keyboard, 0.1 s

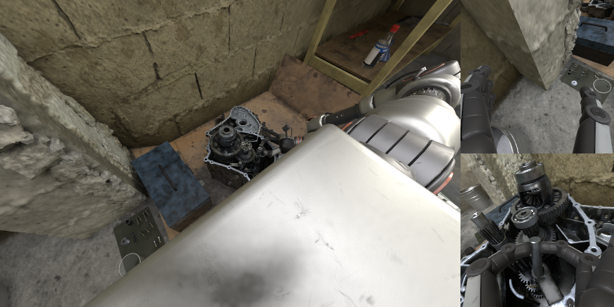R 141 636 433, -95 30 10, 17 20 97, 9, tips 0 -16 129, 23 104 128, 0 10 131, -23 101 130. L -717 419 -86, 7 60 80, 92 28 -29, 126, tips 0 76 145, 23 -74 147, 0 -74 147, -23 -74 147. Base. Camera 922, 0 85 53, 100 0 0

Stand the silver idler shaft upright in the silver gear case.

R> a2 w2 x9
